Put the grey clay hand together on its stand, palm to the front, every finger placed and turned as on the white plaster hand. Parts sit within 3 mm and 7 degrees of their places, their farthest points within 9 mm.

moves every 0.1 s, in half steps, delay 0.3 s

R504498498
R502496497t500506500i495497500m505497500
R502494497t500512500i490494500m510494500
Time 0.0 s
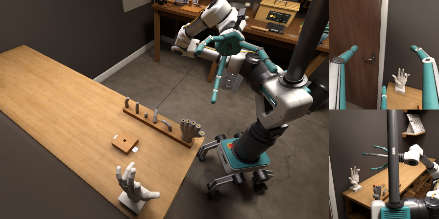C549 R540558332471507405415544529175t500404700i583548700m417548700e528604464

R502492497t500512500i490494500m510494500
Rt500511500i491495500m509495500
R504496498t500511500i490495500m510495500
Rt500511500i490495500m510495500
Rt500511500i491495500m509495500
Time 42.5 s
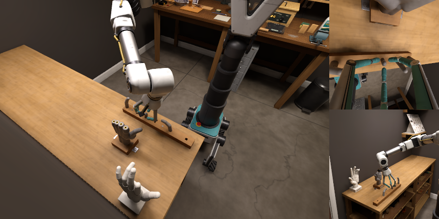C549 R481647371477593528450464579031t500478700i519511699m481511699e465543425

hold
hold
hold
R503498502t500505500i496498500m504498500
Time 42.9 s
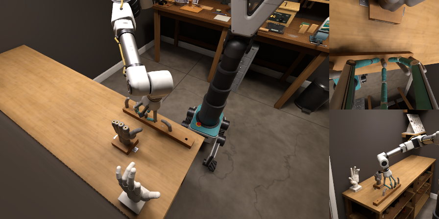C549 R481649372477593528450464579031t500478700i519511699m481511699e465544426

R503500502
Rt500505500m504498500
Rt500505500i496498500m504498500
Rt500505500i496498500m504498500
Rt500505500m504498500
Rt500505500i496498500m504498500
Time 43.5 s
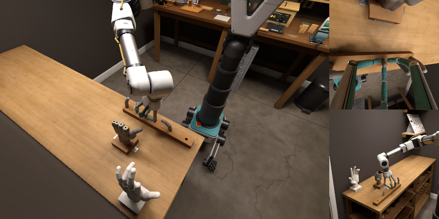C549 R481649372477593528450464579020t500485700i515508699m486508699e465544426

Rt500500499i496498500m499500500
R502490501t500506497i493496497m507496497
R502482501t500512495i486492494m515491494
R502470501
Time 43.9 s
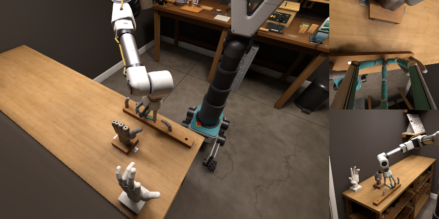C549 R481649372477593528450464579014t500488700i512507700m488507700e465544426

R503462502i488492495
R502462501
R502468501i487492494m514492494
Rt500512496i486492494m515491494
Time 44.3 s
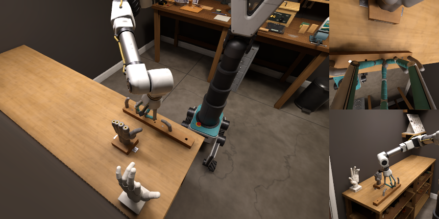C549 R481646372477593528450464579011t500489699i510507699m489506699e465543426

R504490501i486491494
hold
Ri485491494m516490493
Rt500513496i485491493
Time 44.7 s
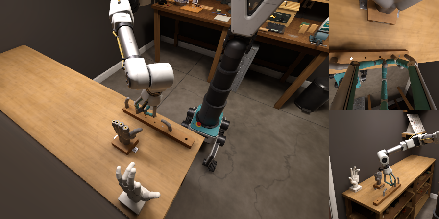C549 R481642372477593528450464579011t500489699i510506699m489506699e464541427

hold
R502494501499504502500i484490493m517490493
R500488500496510502500t500514495m518489492
R495478497490524503500i483489493e492486511
R490468493482542504500i483489492
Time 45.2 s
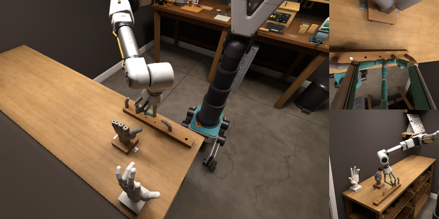C549 R481642372477593528450464579011t500489699i510506699m489506699e464541427

R484462488477558505500i482489492m519489492
R480460486473568507500t500515495
R479462485474574506500m519488491
R477462484474576506500
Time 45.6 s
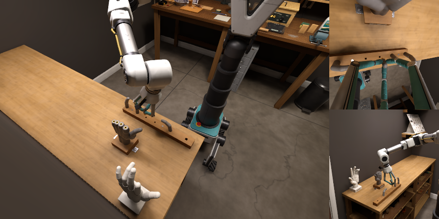C549 R480639371479594527461467586011t500489699i510506699m489506699e463539429

R474464481475578504500
R474464481474578501500
R474464481476578500500
R475464480477578498500
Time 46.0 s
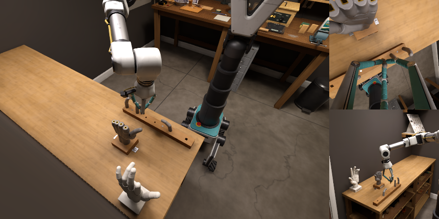C549 R476633368486597518507483598011t500490699i510506699m489506699e459537437

R473464479480578498500
R472464480482580494500
R472466480483580493500
R474466481484578491500
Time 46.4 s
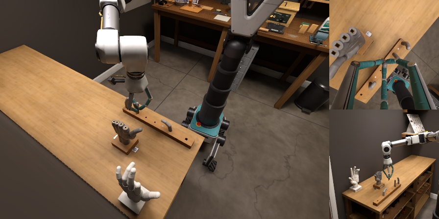C549 R472627363493599509550496586010t500490699i510506699m489506699e458536442

R474468481484576491500
R473468479485576490500e495492521
R473470479487576488500e496492519
R473470479487576483500
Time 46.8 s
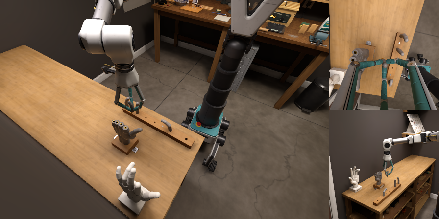C549 R467622359499600501584500555010t500490699i510506699m489506699e457535447

R472470480488578482500
R472472480491576481500
R472472480492576480500
R475474480493574478500
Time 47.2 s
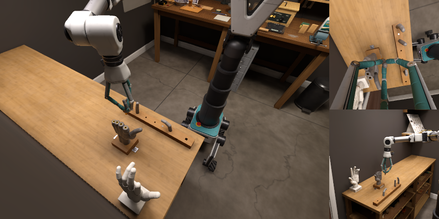C549 R463617355505600493598496518010t500490699i510506699m489506699e456534449

R474474481495574477500
R476476483496574475500
R474478481497576473500
R475480480497574473500
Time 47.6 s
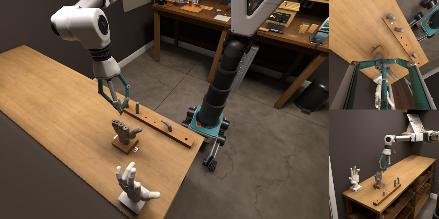C549 R458613351513598483594483469010t500490699i510506699m489506699e456534452

R477488481499568474500
R482498484499556477500
R488510489500538483500
R495518494499522492500
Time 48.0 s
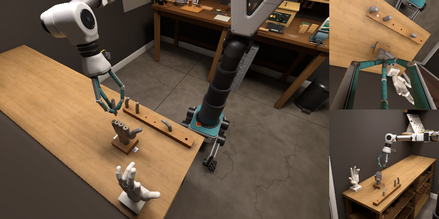C549 R454609347519595475568469433010t500490699i510506699m489506699e456535453

R500520497i481488491
R502518501
R502510501500500500500
hold
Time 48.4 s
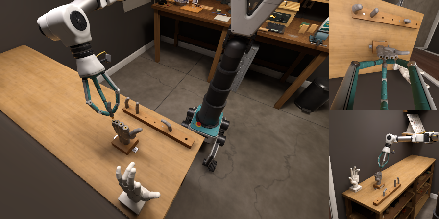C549 R451611344522593470548464420010t500490699i510506699m489506699e456537453

hold
hold
hold
hold
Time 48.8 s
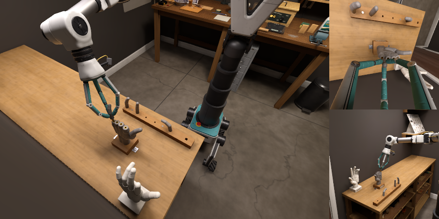C549 R451614344522593470548463420010t500489699i510506699m489506699e456538453

R504498501503502502500
R506500499507502505500
R508502499507502505500
R508504499507502505500
R506506502
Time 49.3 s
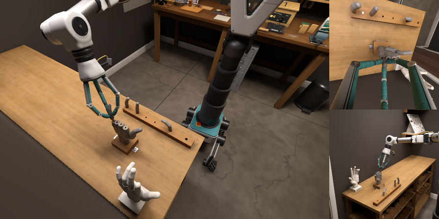C549 R451614344521594472548465419010t500489699i510506699m489506699e457537452

R504504501
R503502502
hold
hold
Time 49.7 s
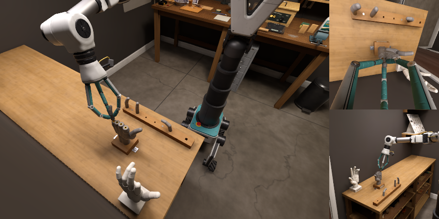C549 R452615344518595474547468418010t500489699i510506698m489506699e457537450

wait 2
R503502500
R503508500
R503512500500500503500
R502514501
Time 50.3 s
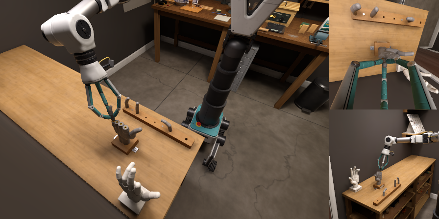C549 R452615344518595474547468418010t500489699i510506698m489506699e457537450

R502514501
R502514501
R502514501
R502514501
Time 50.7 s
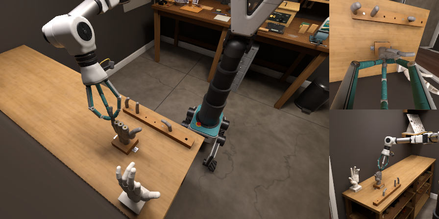C549 R451617344518595474548469418010t500489699i510506698m490506698e457538450

R502514501
R502518501
R503518500502500501500
R503498500500500500500
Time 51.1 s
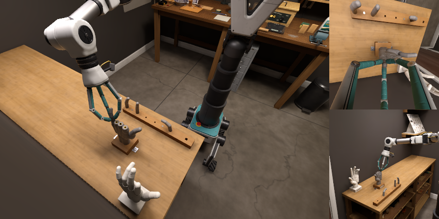C549 R451619344518595474548469418010t500490699i510506698m490506698e457539450

R503496500502500501500
hold
Rt500513496i482486492m521490492
hold
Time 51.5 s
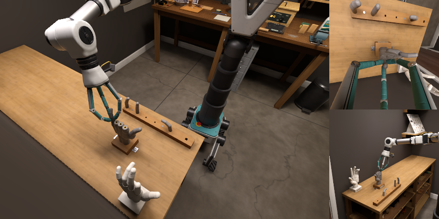C549 R451619344517595474548469418010t500491698i510507698m489505698e457539450

hold
R503498502t500509497i486490494m515493494
R503496502t500503499i496497498m504498498
Rt500499500i500501500m499500500
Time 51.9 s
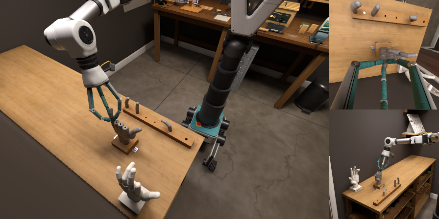C549 R451619344517595474548469418010t500490699i511507698m489505699e457539450

Rt500499500i501501500m499501500
Rt500498500i501501500m499501500
Rt500498500i502501500m498501500
Rt500493500i505502500m496503500
Rt500493500m496503500
hold
R502492504t500495501i503501501m497502501
